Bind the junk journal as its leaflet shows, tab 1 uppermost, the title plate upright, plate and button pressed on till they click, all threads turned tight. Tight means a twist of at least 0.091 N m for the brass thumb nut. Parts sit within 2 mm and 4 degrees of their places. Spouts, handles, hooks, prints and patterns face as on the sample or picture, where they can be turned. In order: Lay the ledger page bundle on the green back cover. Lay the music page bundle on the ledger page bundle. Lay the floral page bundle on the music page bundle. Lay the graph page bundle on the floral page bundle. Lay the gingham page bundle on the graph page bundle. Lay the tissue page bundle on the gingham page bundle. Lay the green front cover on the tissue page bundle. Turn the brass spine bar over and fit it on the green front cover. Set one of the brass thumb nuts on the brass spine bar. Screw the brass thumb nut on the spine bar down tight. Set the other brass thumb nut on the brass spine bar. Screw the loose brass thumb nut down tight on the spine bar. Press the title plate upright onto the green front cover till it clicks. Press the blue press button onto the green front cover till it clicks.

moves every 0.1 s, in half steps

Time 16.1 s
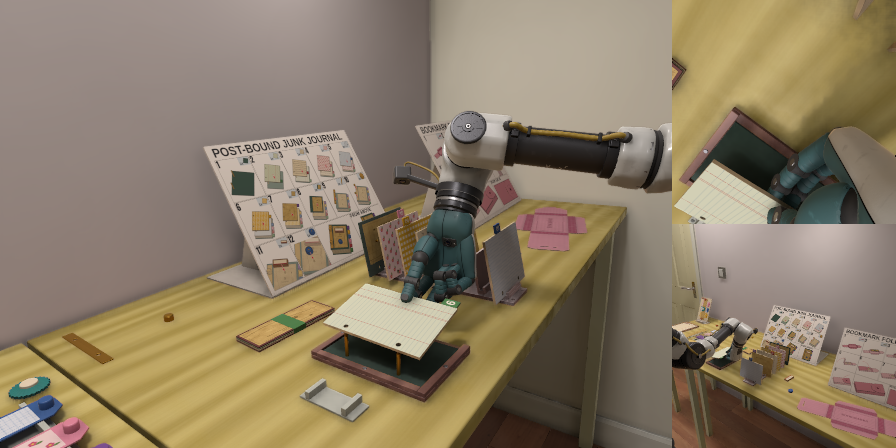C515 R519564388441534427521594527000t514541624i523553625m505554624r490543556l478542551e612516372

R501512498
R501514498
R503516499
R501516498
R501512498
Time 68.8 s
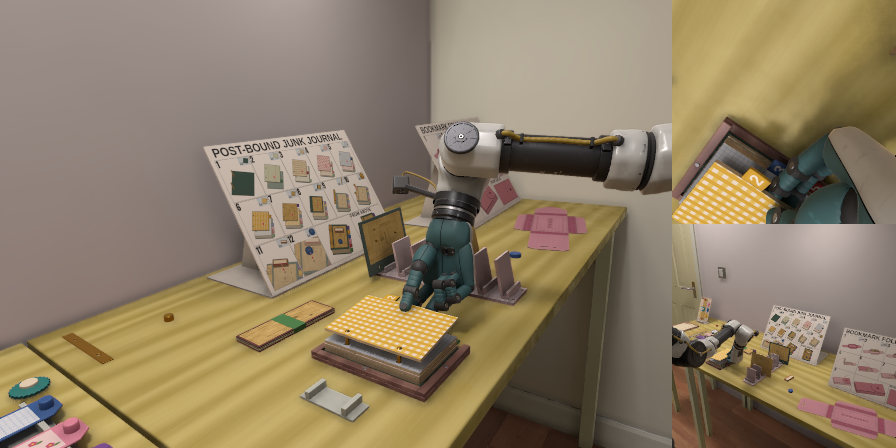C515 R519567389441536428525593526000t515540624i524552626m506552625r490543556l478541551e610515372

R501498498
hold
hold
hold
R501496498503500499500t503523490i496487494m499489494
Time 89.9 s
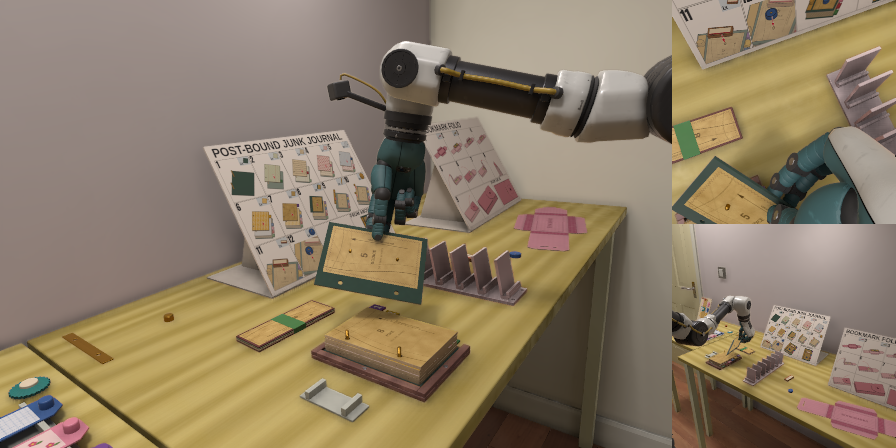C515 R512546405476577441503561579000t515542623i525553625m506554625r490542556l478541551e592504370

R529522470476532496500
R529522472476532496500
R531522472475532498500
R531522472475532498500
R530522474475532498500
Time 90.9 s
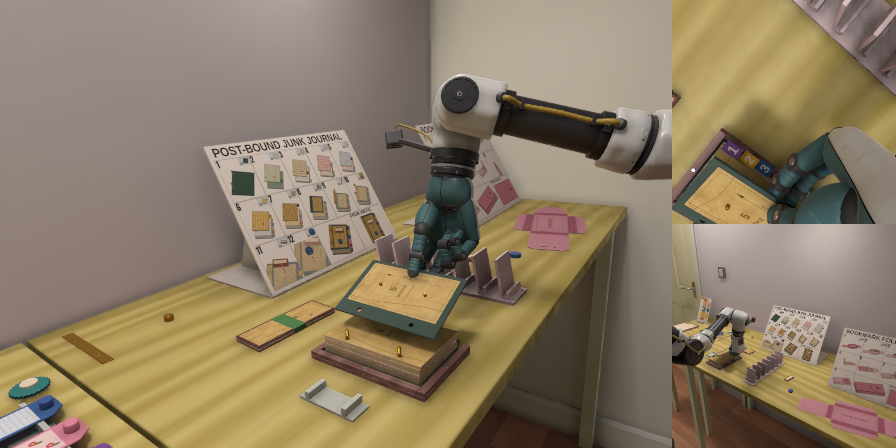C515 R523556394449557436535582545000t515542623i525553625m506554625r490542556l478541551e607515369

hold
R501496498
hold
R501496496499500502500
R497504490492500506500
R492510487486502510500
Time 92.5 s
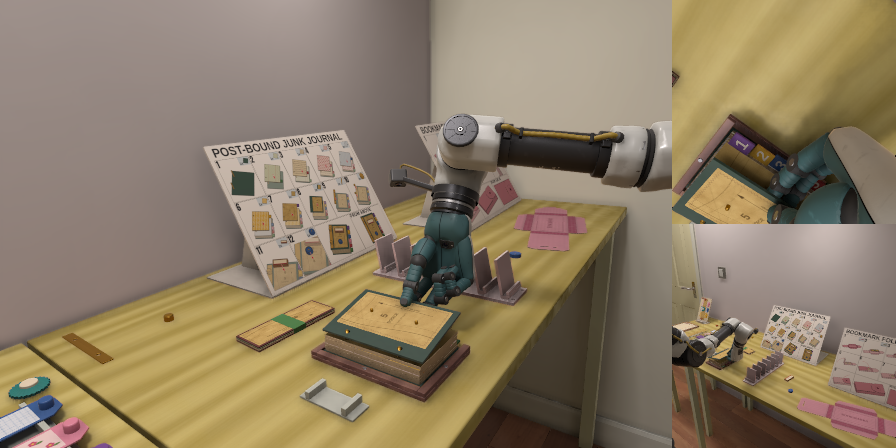C515 R519565389442538427525593528000t515542623i524553625m506554625r490543556l478541551e610515372

Ri493476487
hold
hold
R501496496503500499500t503522490i497488494m499489494
R501494496505500498500t501500500i501500500m500499500
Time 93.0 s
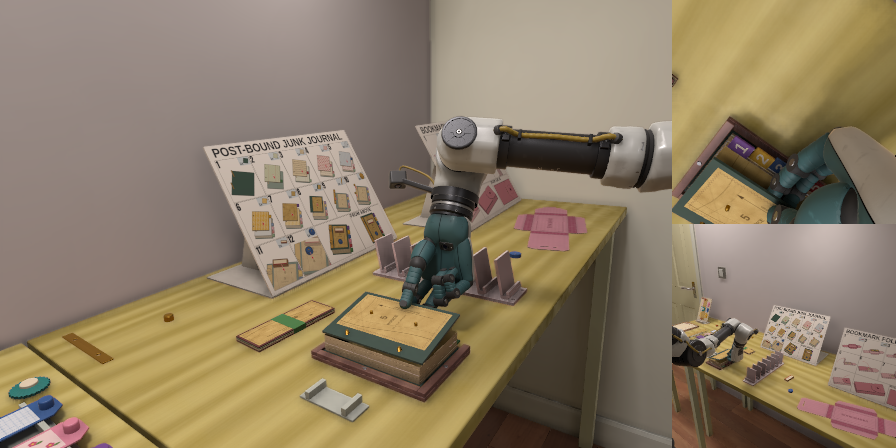C515 R519566390443538428525592529000t515542623i524553625m506554625r490543556l478541551e609515372

R501490496508498494500t500498500i500502500m500502500
R501488498510498495500t500497500i500504500m500504500
R501488498513498494500t500494500i500507500m500507500r500499502l500499501
R503490499513500494500t500493500i499508500m500506500r500500504l500498505
R505490504517500489500i499504500r500499504l500499504
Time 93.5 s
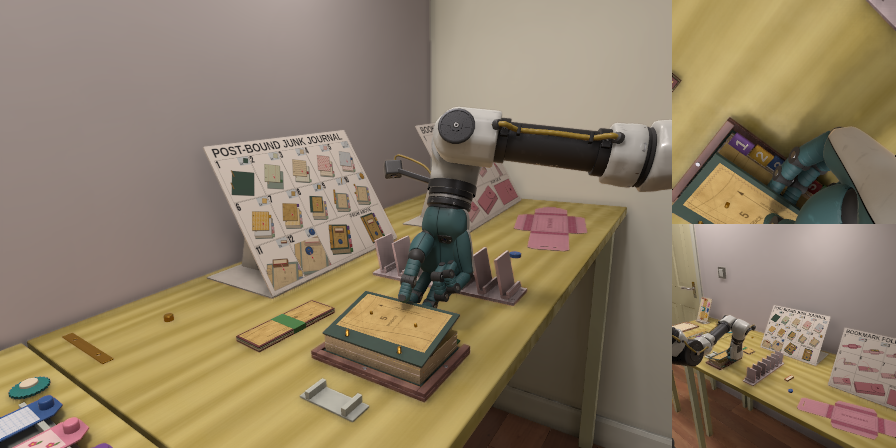C515 R519564390446549431530587538013t515534624i524562625m506562625r490543559l478540554e608515369

R511486510522500484500m500501500
R508462507526500479500r500497504l501499504
R501440498527500477500r500498504l501499504
R498428495529500478500r500499504l501499504
R501434496529500476500
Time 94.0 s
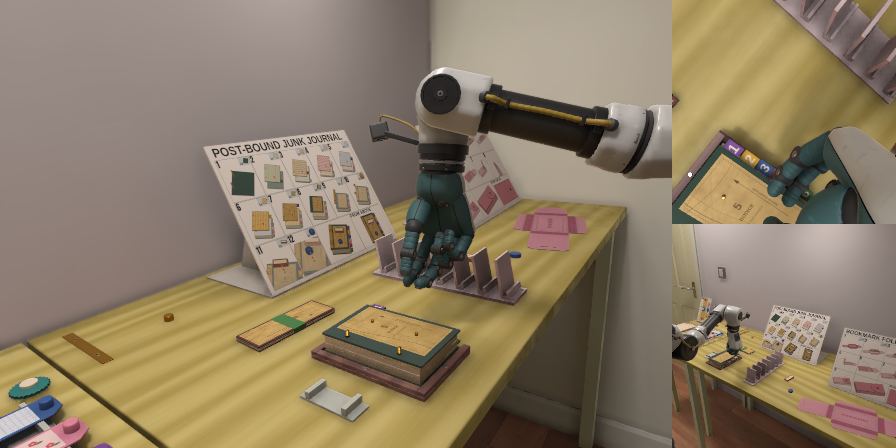C515 R521555391455570444543572555015t515532624i524562625m506562625r490540564l479539559e601513362

R504446501531500477500r500500502
R507458504529500476500
R506476502518498485500
R502488501
R503496499503500499500
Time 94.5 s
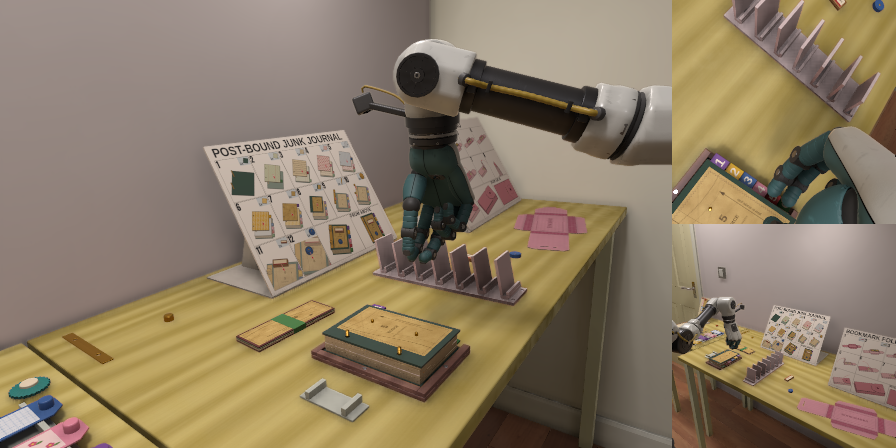C515 R522548393467585458552553567015t515532624i524562625m506562625r490540566l479539560e594509357

hold
hold
hold
R501498498t500499501i500502501
Rt499490503i499513503m499493494
Rt499474502i496528502m499482476
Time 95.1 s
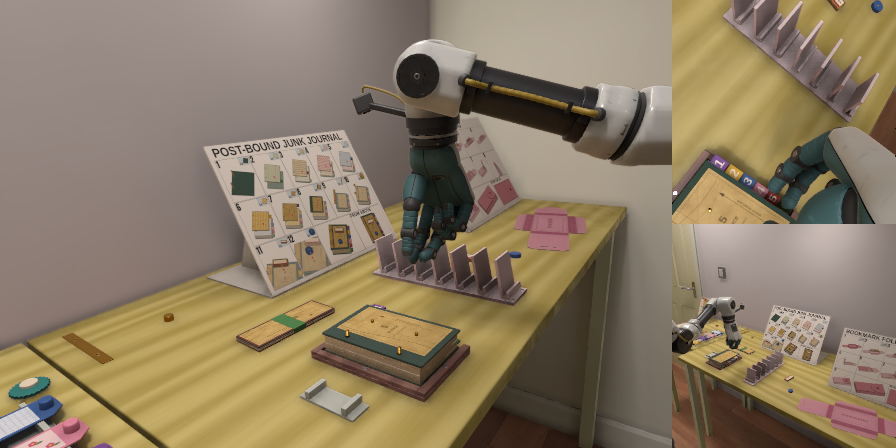C515 R522548393467585458552553567019t515529625i524566627m506560624r490540566l479539560e594509356

Rt500464499i493536498m500481459
Rt501467496i494529495m501491461
Ri495516496m501499479
Rm500500493
Rm500501496
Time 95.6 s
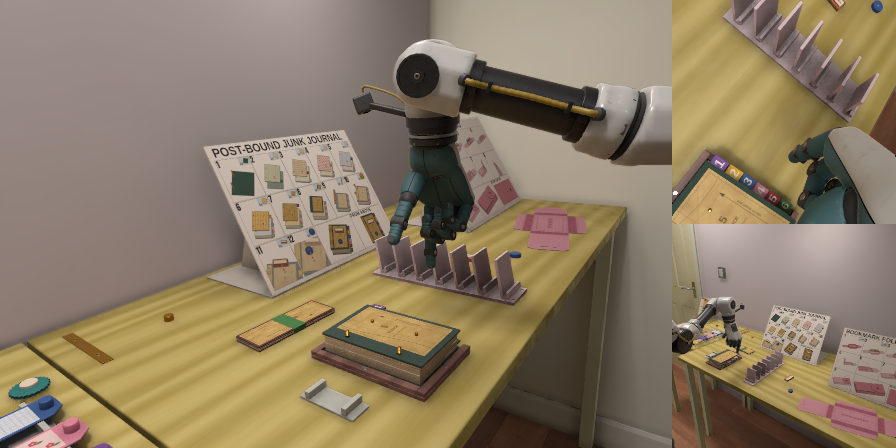C515 R522548393467585458552553567070t515488623i515606624m506542578r490540566l479539560e594509356

Rt500499500m500501496
hold
hold
R509492505
R520488515502498501500
R536490529515492501500
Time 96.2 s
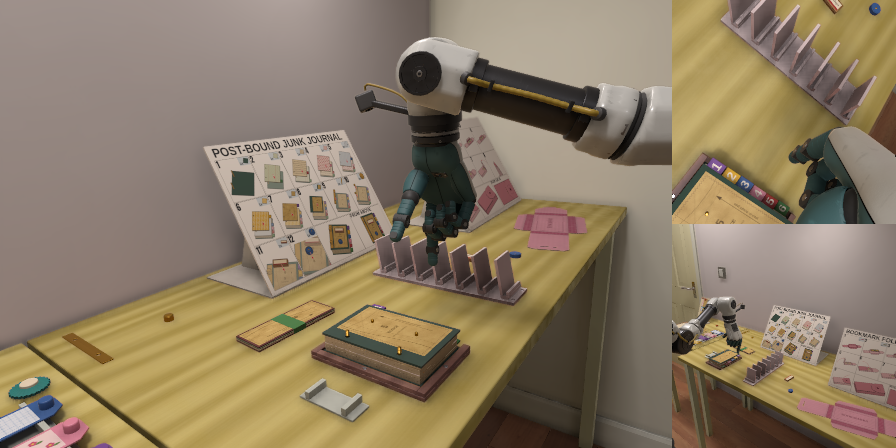C515 R524547395467585459552553567072t515488623i515606624m506543574r490540566l479539560e595510358

R550496540527486501500
R555502544534484501500
R556506547534482501500
R556510547532482498500
R556510547533480496500
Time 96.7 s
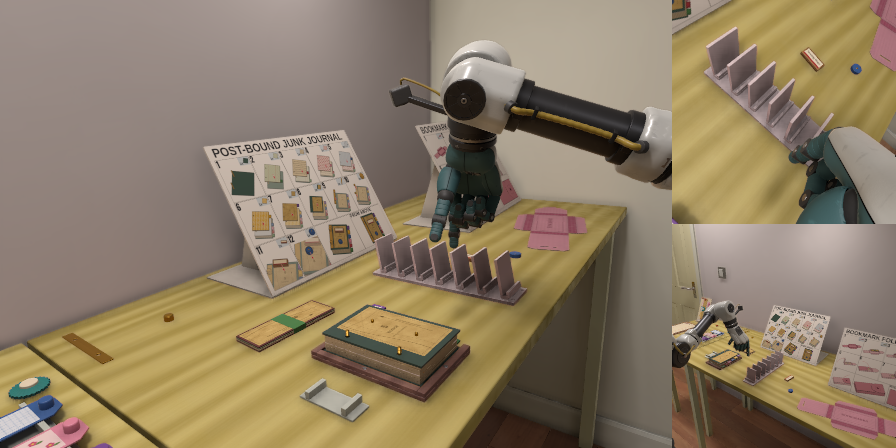C515 R537549407471593477541533585072t515488623i515606624m506543574r490540566l479539560e607518357

R556510547533480496500
R556510547533480496500
R556510547534482495500
R557510545534482495500
R556508547532480494500
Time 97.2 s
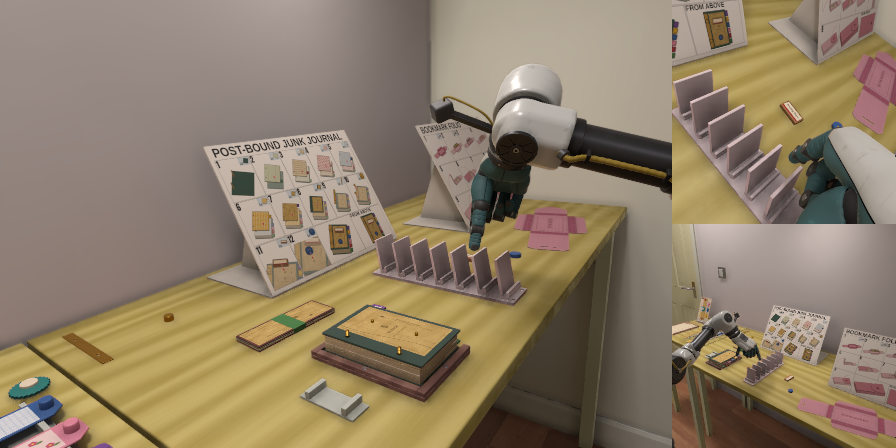C515 R551552420477597500526506596072t515488623i515606624m506543574r490540566l479539560e624524358

R554506546530480491500
R551502543528484493500
R545502536523486493500
R526500522514492496500
hold
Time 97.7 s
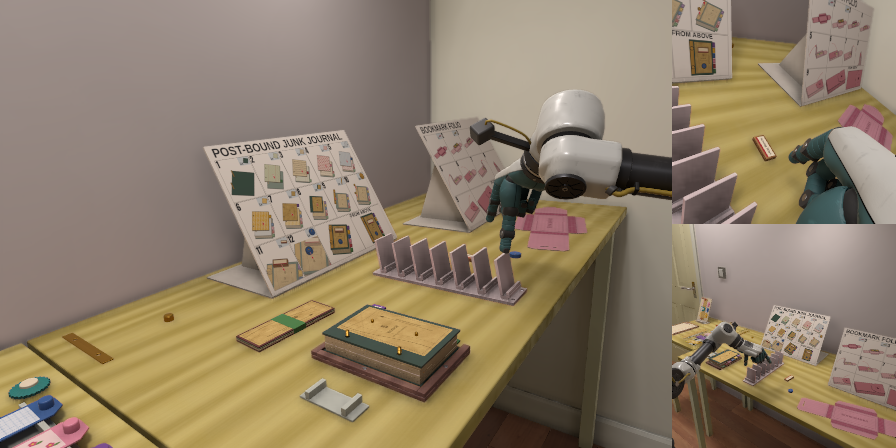C515 R563554431482597518512484598072t515488623i515606624m506543574r490540566l479539560e639526361

hold
hold
hold
hold
R500498500
hold
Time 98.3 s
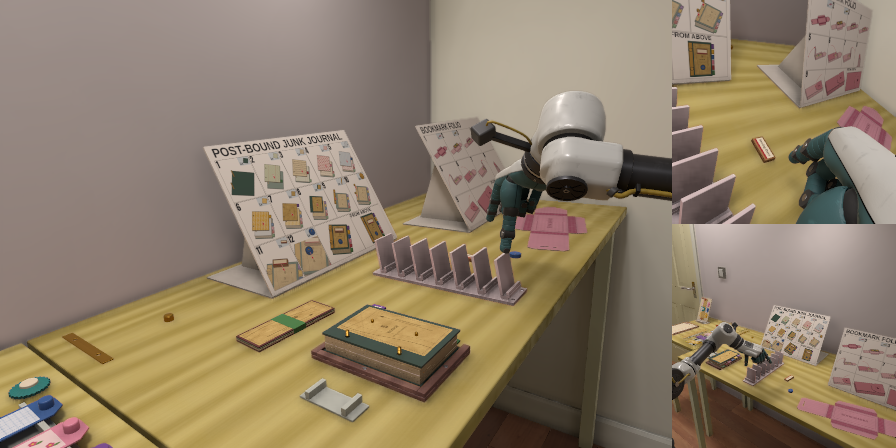C515 R563554431482597518512484598072t515488623i515606624m506543574r490540566l479539560e639526362

hold
hold
B502500503
B506501512
B512502524
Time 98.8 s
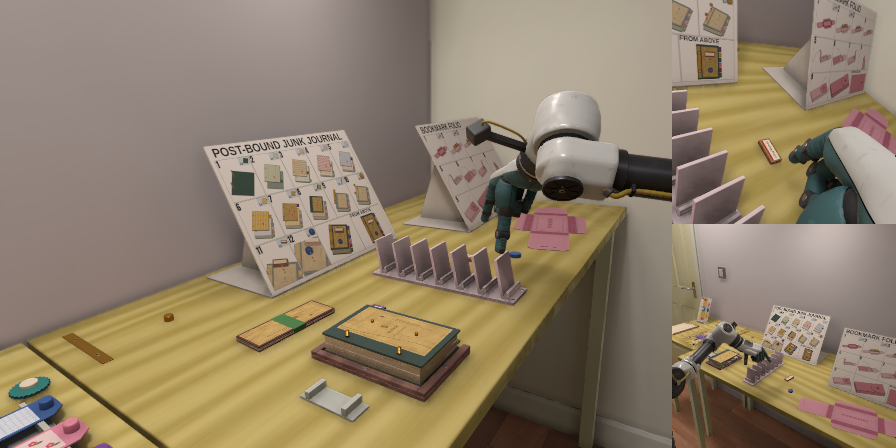C515 R559553430481596518510484598072t515488623i515606624m506543574r490540566l479539560e637526362

B519504537
B525505548
B530506557
B534507565
B537509571
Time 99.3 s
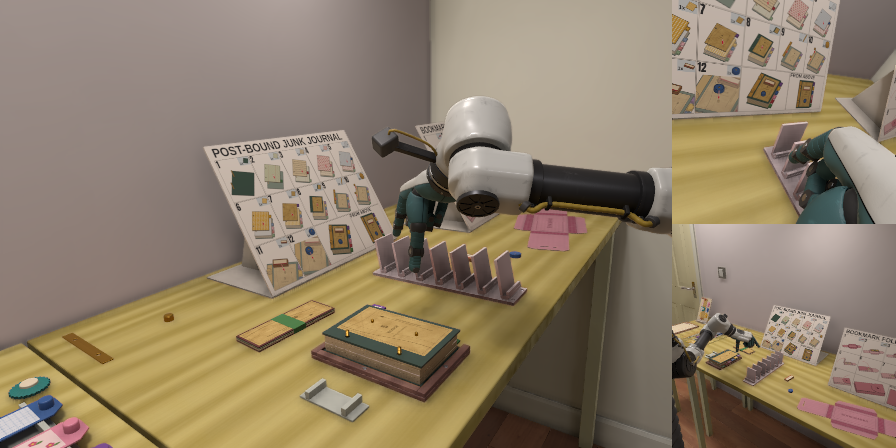C515 R517554413478597513489484598072t515488623i515606624m506543574r490540566l479539560e611526363

B538509574
B538509574
B538509575
B536509572
B533508565
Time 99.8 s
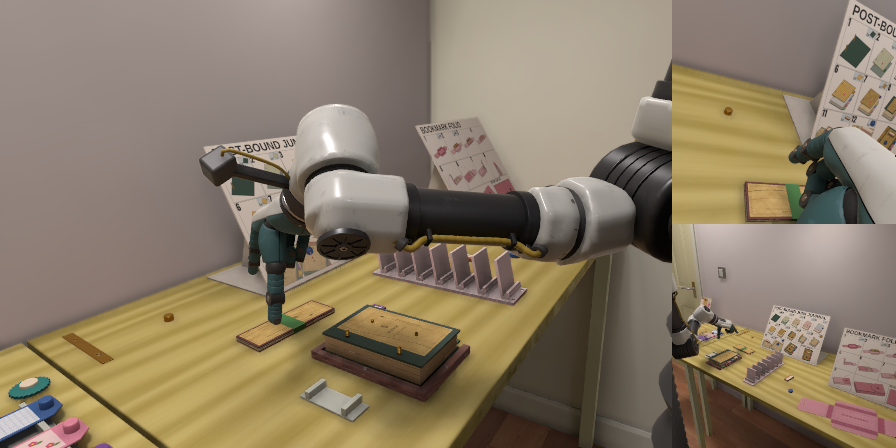C515 R474554381475597508465484592072t515488623i515606624m506543574r490540566l479539560e574526355

B530507557
B525505549
B519504538
B513502526
B507501513
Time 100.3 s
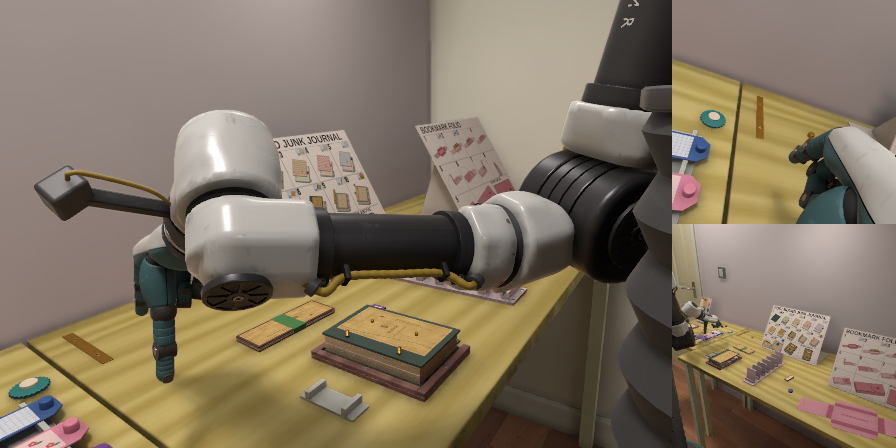C515 R450554354475597503450484585072t515488623i515606624m506543574r490540566l479539560e554526346

hold
hold
hold
hold
hold
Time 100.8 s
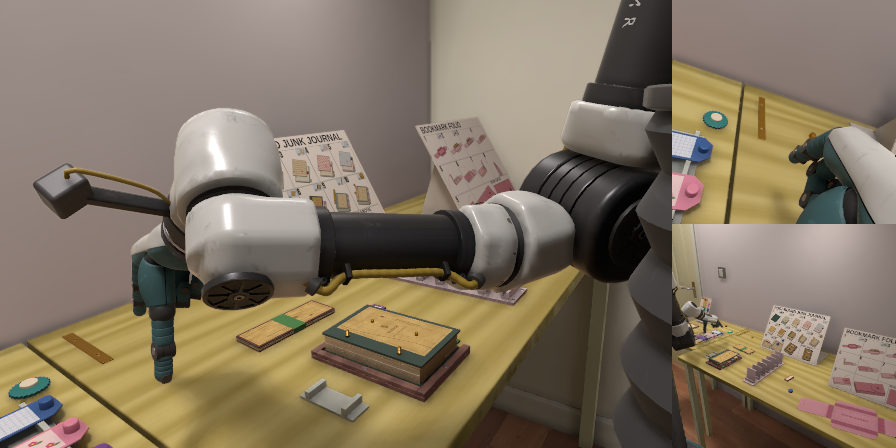C515 R450554353474597503449484585072t515488623i515606624m506543574r490540566l479539560e553526345

hold
hold
hold
R501498503
R503500522502494494500
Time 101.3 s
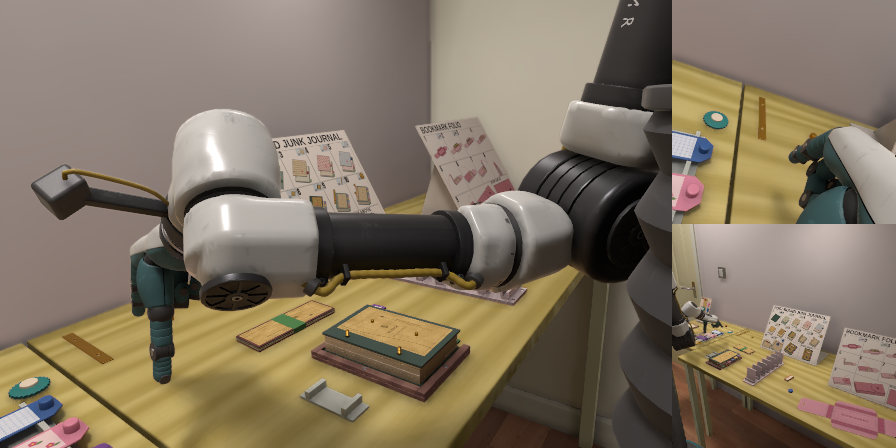C515 R449554354474597503449484584072t515488623i515606624m506543574r490540566l479539560e553526345

R504506544502486488500
R504514556501480484500
R502520556502476482500
R502530549502474482500
R503534541500474481500
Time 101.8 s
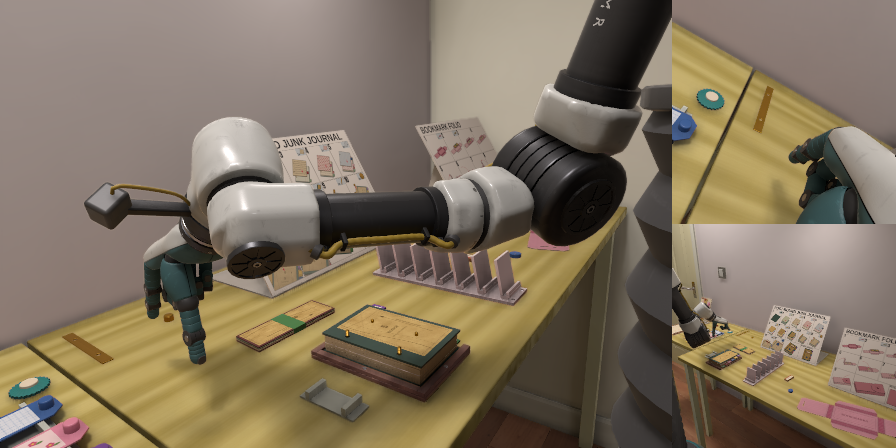C515 R450560367489599501432492573072t515488623i515606624m506543574r490540566l479539560e552522362

R502532526498474480500
R499524515500476483500
R498514506500484487500
R499506502500492494500
hold
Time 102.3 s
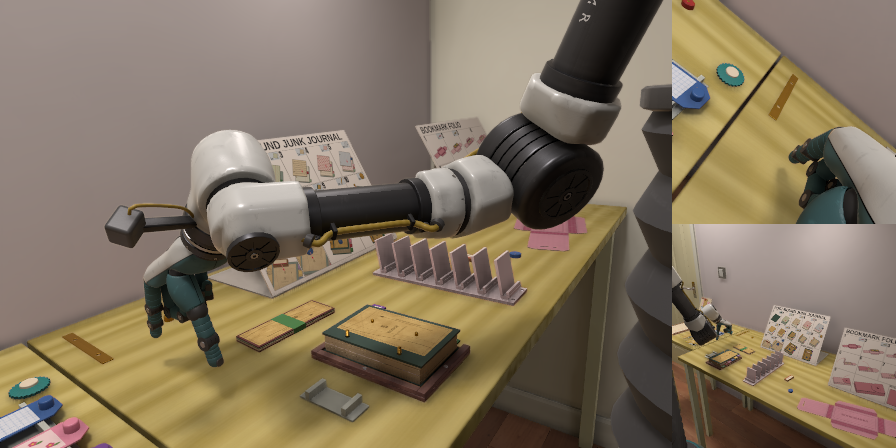C515 R451565370500600499421500562072t515488623i515606624m506543574r490540566l479539560e550520368

hold
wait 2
Rt517505501i501507497m500500506r500500501
Rt546537498i504518491m499511531r499500517l500499504
Rt558568481i509531480m497554550r496527548l496508529
Rt538588461i509531477m498597527r493579545l487542544
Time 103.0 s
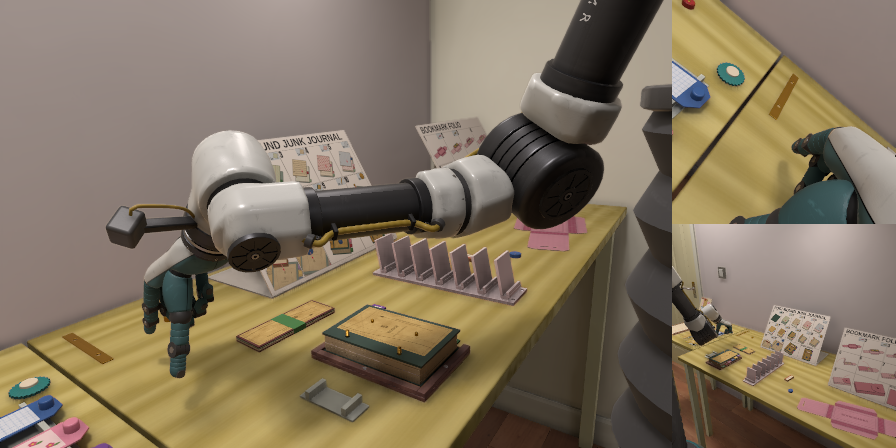C515 R451565370500600499422500562053t562521620i519621616m505557610r489542590l481538569e550519368

Rt497581455i507521483m500595493r494597514l478576523
Ri503509491m501556476r496574483l485573495
Rt483521489i502503496m501512492r500523488l494536487
Rt492504500i501498502m500493506r500503497l499511491
Rt493495509i502488511m500445522r501477513l501495504
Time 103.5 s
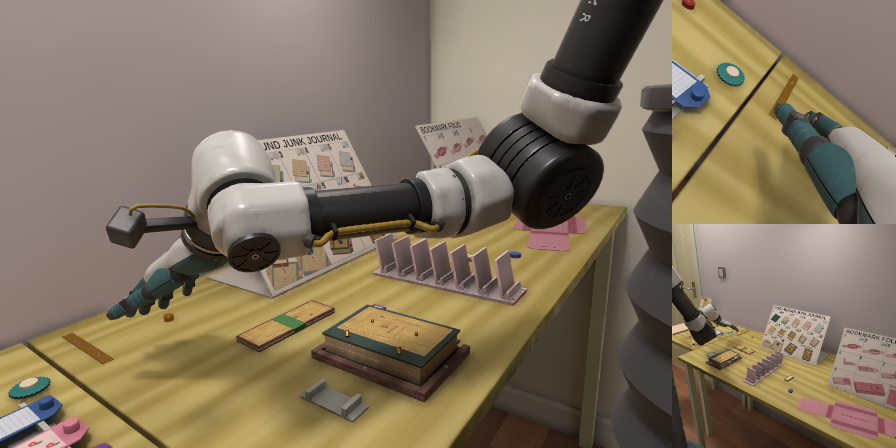C515 R451565370500600499422500562028t561600577i527641600m504646609r483636605l458617591e550519368

Rt488488514i502481516m501402495r504426509l507461514
Rt480482514i502478515m501407453r507404470l516425495
Rt477485510m498451439r506432444l517431460
Rt480494502i501494503m500489465r503476451l519467451
Rt486494501i500496502l505495471
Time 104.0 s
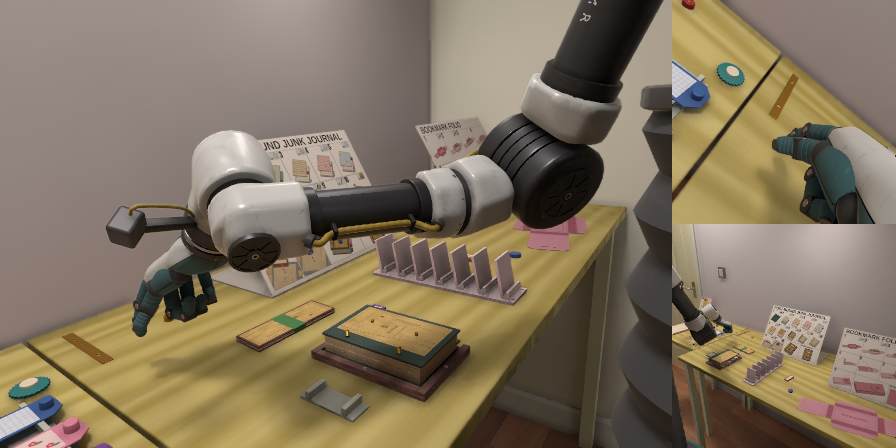C515 R451565370500600499422500562000t543585595i529616618m505540569r490537567l479537564e550519368

Rt491495500m500501495r500500495l499500492
R496498501t498491496i499494503r500501495l500500498
R471504516t500492500m500501497
R445510532t499496499i500497501
R428514543t499497500
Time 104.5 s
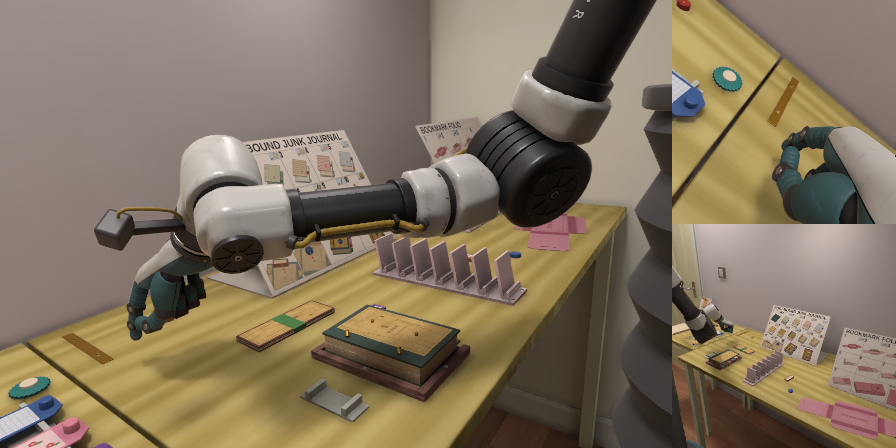C515 R447566372500600499422501562000t534581595i529610621m505540564r490538559l478537555e545518368

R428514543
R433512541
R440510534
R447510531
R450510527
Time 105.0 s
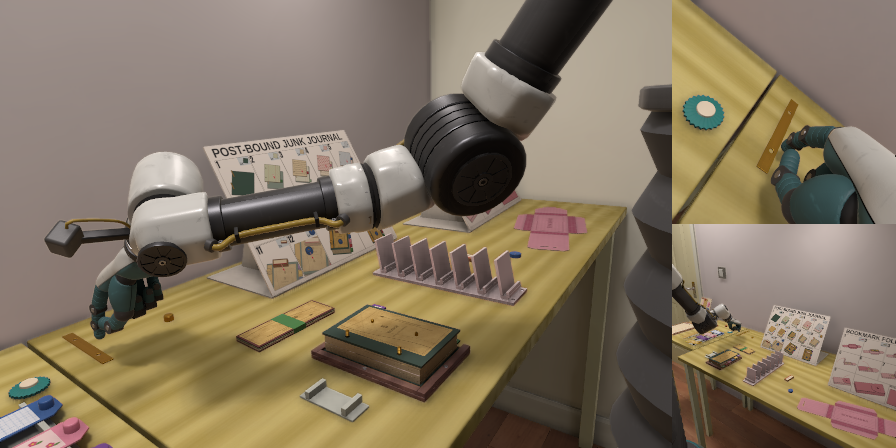C515 R429571383501600499421501562000t533578595i529610621m505540564r490538559l478537555e529513364

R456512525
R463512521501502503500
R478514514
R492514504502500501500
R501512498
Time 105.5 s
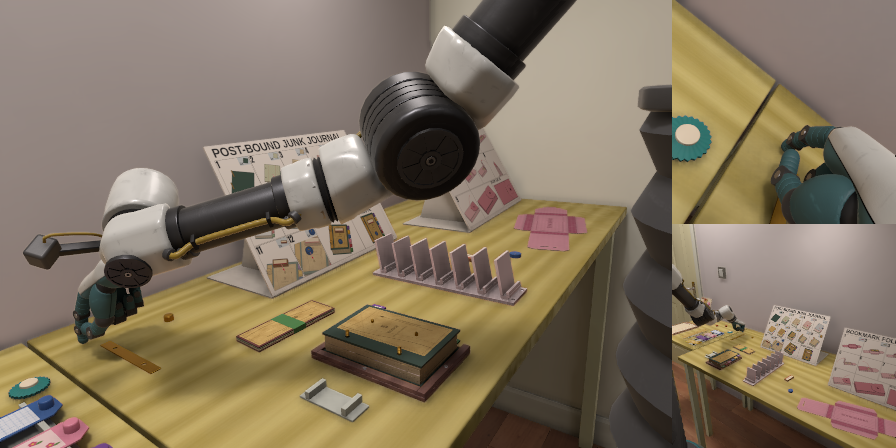C515 R420575388500600499422500563000t533578595i529610621m505540564r490538559l478537555e517508359

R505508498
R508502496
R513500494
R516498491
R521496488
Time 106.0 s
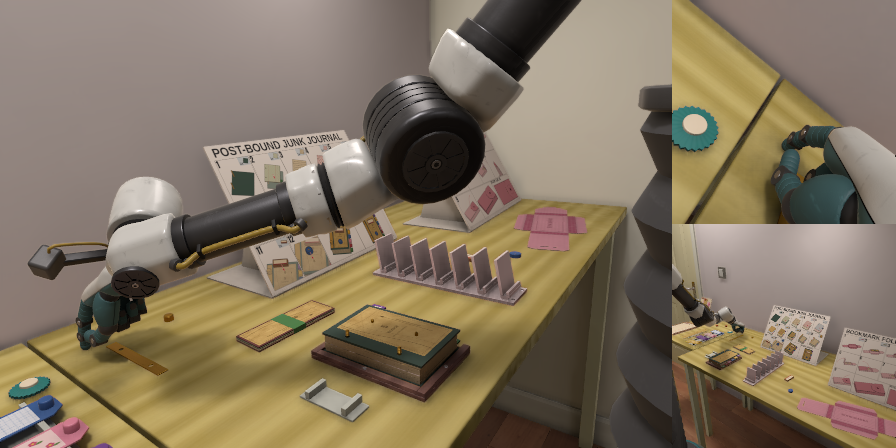C515 R422577387500600500422500562000t533578595i529611621m505540564r490538559l478537555e519509358

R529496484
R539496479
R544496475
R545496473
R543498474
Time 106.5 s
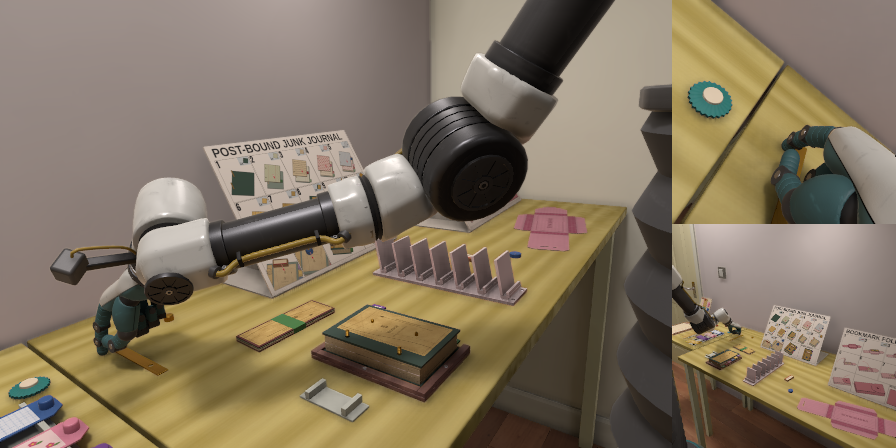C515 R431577382500600500422500562000t533578595i529610621m505540564r490538559l478537555e530515362

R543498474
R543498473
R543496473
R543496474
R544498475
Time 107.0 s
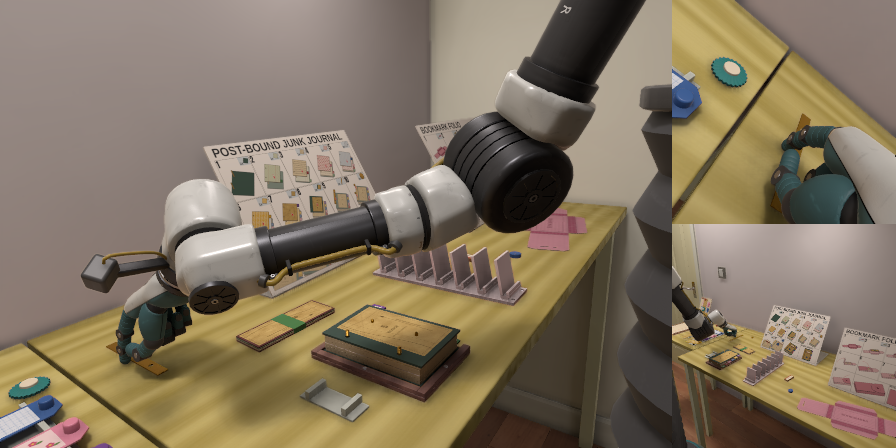C515 R441577376500600500422500562000t533578595i529610621m505540564r490538559l478537555e542519364

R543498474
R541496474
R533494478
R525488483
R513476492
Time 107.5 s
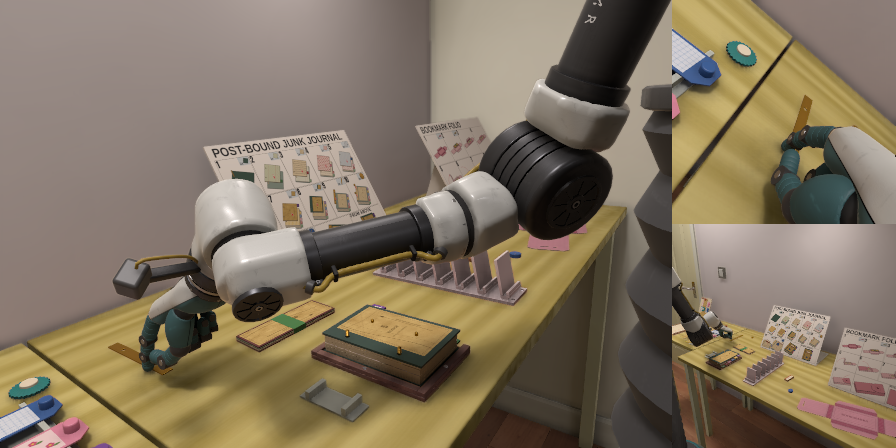C515 R451576371500600500422500562000t533578595i529610621m505540564r490538559l478537555e550521364

R506462496
R503450499
R501446498
R501462498
R501482498
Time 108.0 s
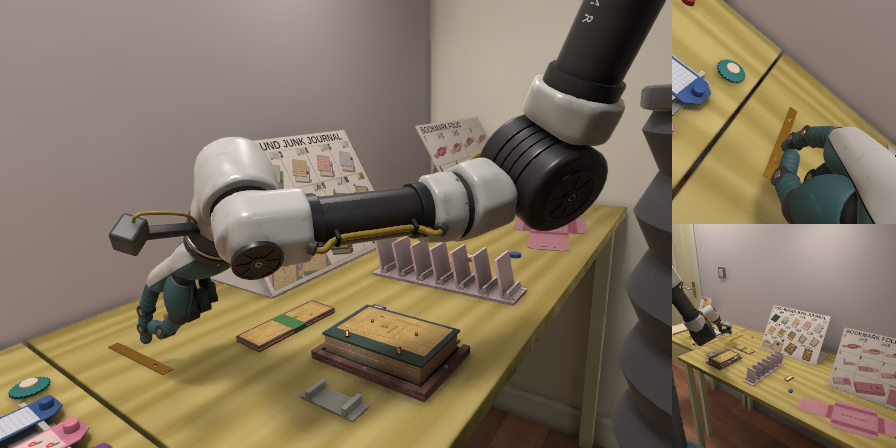C515 R451566370500600500422500562000t533578595i529610621m505540564r490538559l478537555e551520368

hold
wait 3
Rt500499502i499500500
Rt499485515i496499501m500500502
Rt493453531i491498502m501501505r500500502l500501501
Rt488426527i490496502m501501506r500500503l500501502
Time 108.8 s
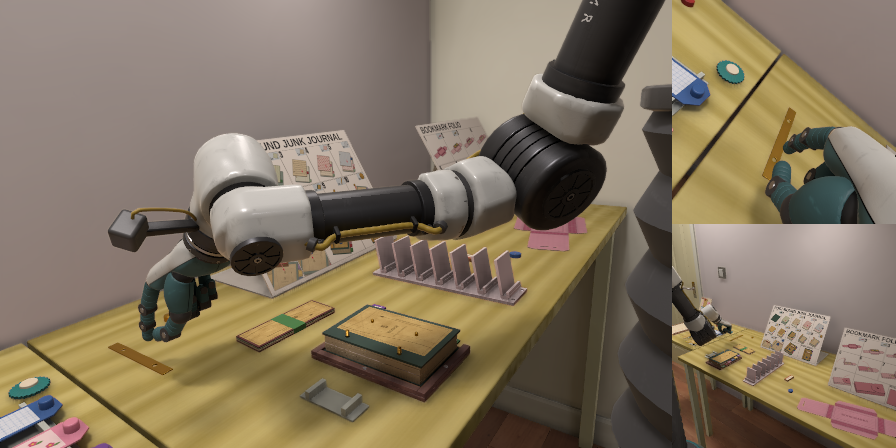C515 R451566370500600500422500562000t532570604i526610622m505540565r490538559l478537555e551520368

Rt486429512i492496502m501502507r500502506l501501502
Rt488453498i495497501m500502505l501501504
Rm500502504r500501502l501500502
Rr500501501l500500501
Rr500501501l500501501
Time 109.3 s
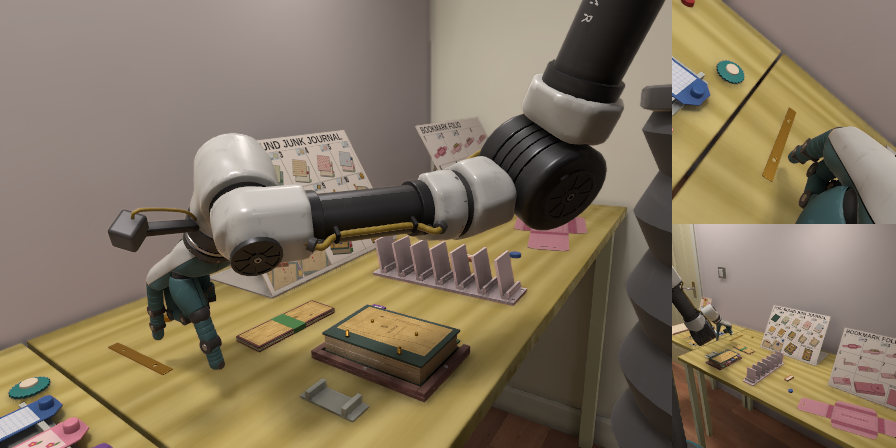C515 R451566370500600500422500562070t515489623i515605624m506543574r490539565l479538559e551520368

R500490500
R498476499
R500464500502492505500
R500454500506480513500
R502452501509470518500
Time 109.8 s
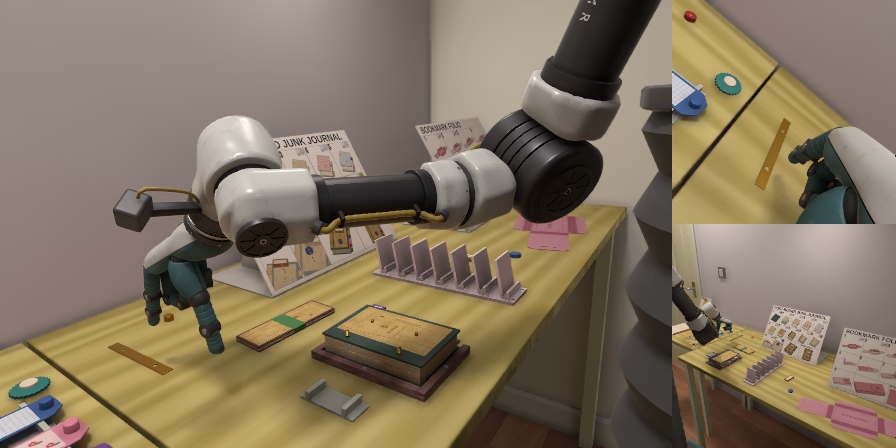C515 R451561370498600501420498559071t515488623i515605624m506543575r490540566l479539560e552518372

R499450502510466520500
R497450503510466520500
R494450504512466519500
R494452506512466519500
R491454508515468518500
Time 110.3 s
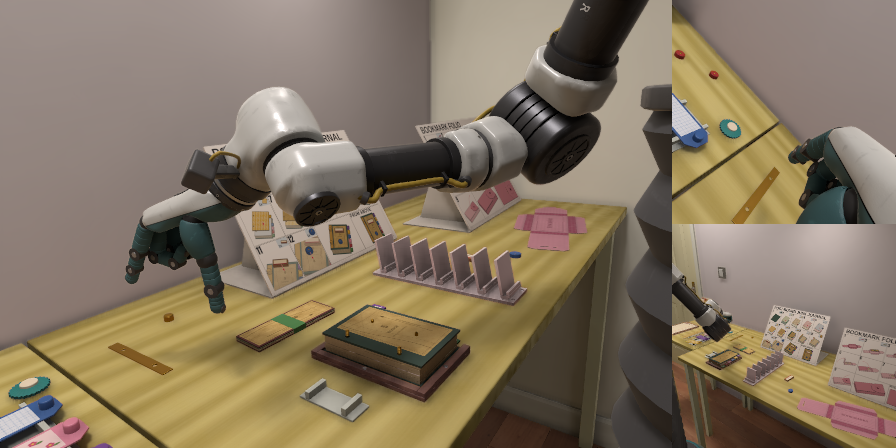C515 R449549372480598507408478533071t515488623i515605624m506543575r490540566l479539560e559509388

R489456509515468518500
R486458510517468518500
R482462515519468517500
R477466518520470515500
R474472521518472515500
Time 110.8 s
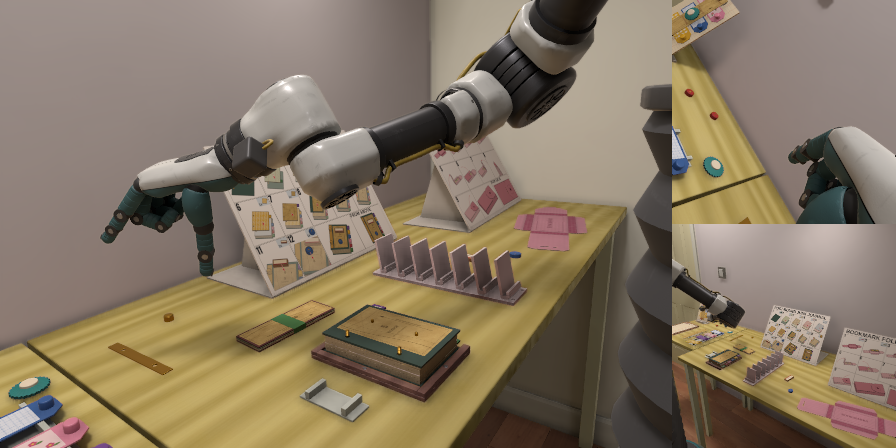C515 R445538376461591514408460499071t515488623i515605624m506543575r490540566l479539560e558493403

R471480524517476512500
R475490519514482509500
R486494510
R496496501
hold
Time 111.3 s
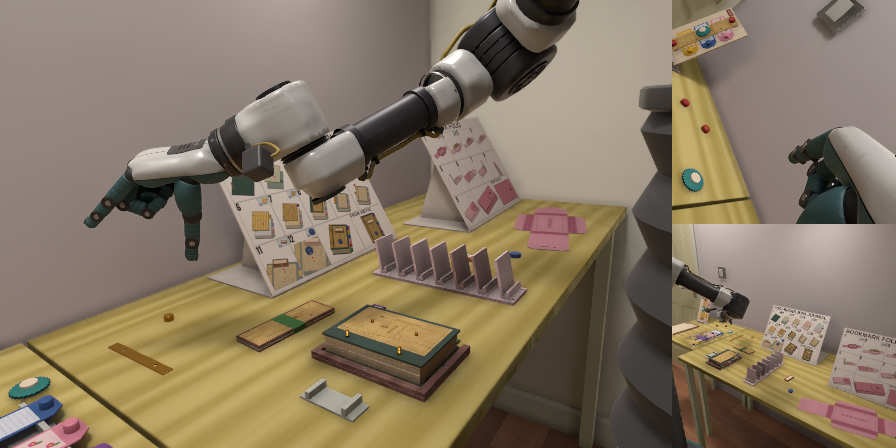C515 R440535381453587516412455483071t515488623i515605624m506543575r490540566l479539560e555486408

hold
hold
hold
R499498497
hold
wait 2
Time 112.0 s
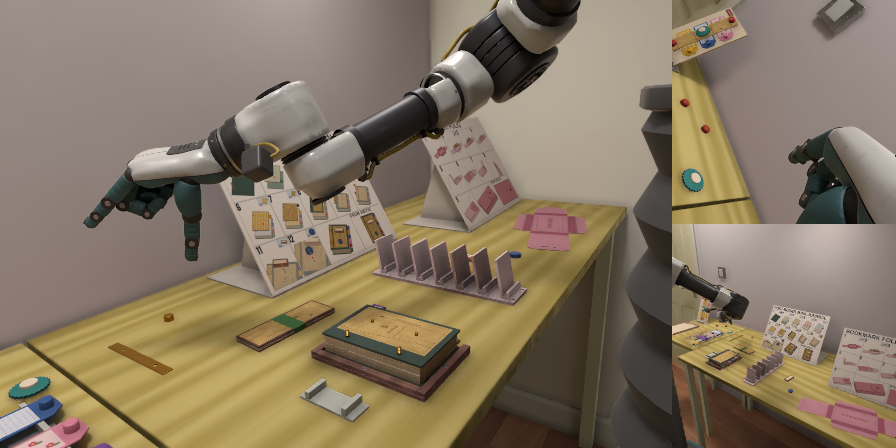C515 R440535381453587516412455483071t515488623i515605624m506543575r490540566l479539560e555487407

R499506496e498508499
R499522496e497522501
R499540497e497536503
R499550497e496548501
R499556497e499554497
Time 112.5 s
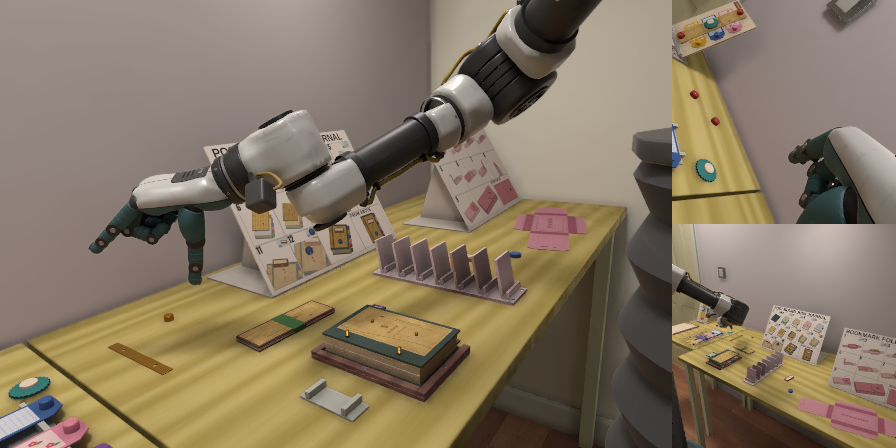C515 R440545380453587516412455483071t515488623i515605624m506543575r490540566l479539560e555494407

R499552497e496550499
R499544497e494536504
R499532497e487514514
R499516497e480490521
hold
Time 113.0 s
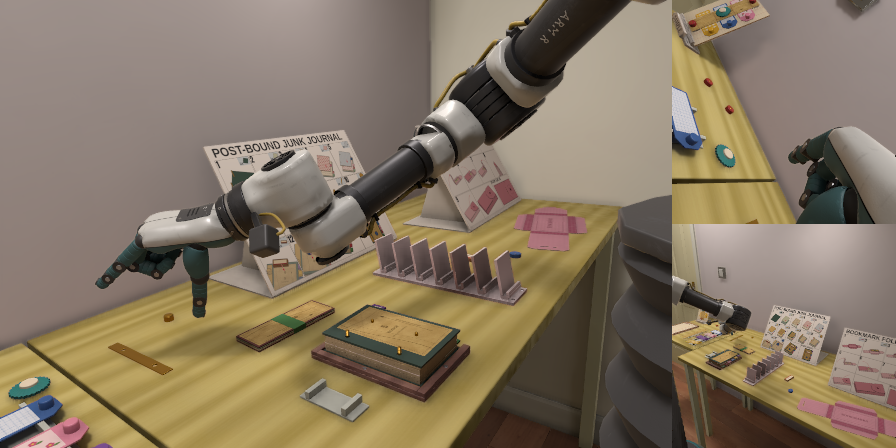C515 R439554380453587516412455483071t515488623i515605624m506543575r490540566l479539560e553501409

hold
hold
hold
hold
R488504504503492492500t500504501i500498501
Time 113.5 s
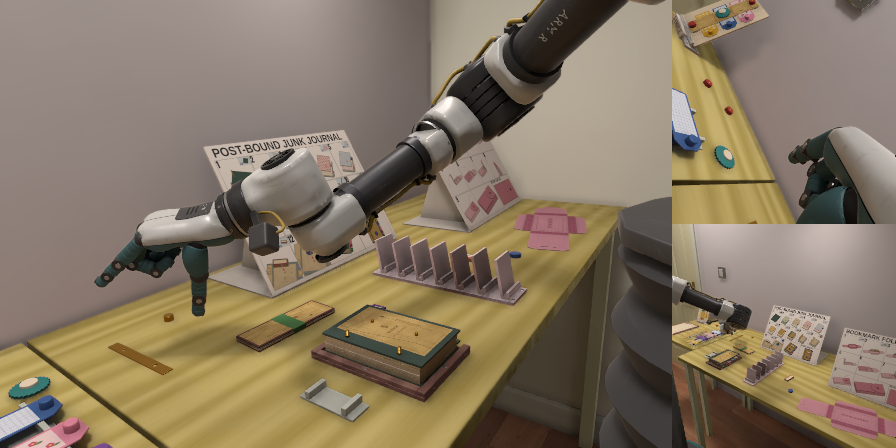C515 R439554380453587516412456483071t515488623i515605624m506543575r490540566l479539560e552500410

R478508509505484485500t500515501i500489502
R475510511504478482500t500516498i500489501
R480512510504476482500t500513495i500487496
R482514509506476483500t500511489i500489491
R483516507506476481500t501511485i501486483
